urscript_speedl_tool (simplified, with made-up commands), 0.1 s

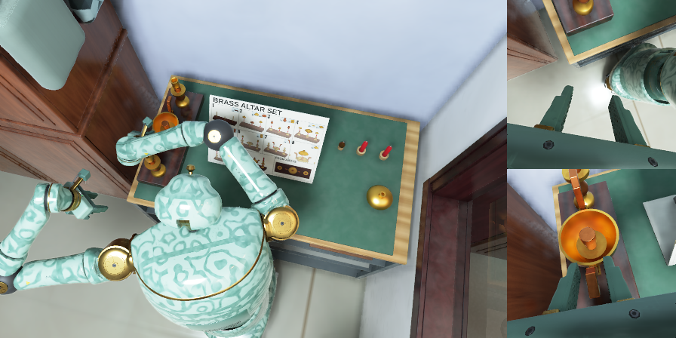R -377 1258 600, 16 76 63, 97 0 -24, 31. L -519 1176 327, 22 95 20, 67 0 -74, 47. Base. Camera 1444, -2 94 35, 100 2 0

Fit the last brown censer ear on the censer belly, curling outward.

right: speedl(in_tool([-0.002, -0.004, -0.003, 0.00, 0.00, 0.00]), a=5)
right: rq_move(183)
left: speedl(in_tool([0.000, 0.000, 0.000, 0.00, 0.00, 0.00]), a=5)
left: rq_move(145)
set_base([0.000, 0.000, 0.00])
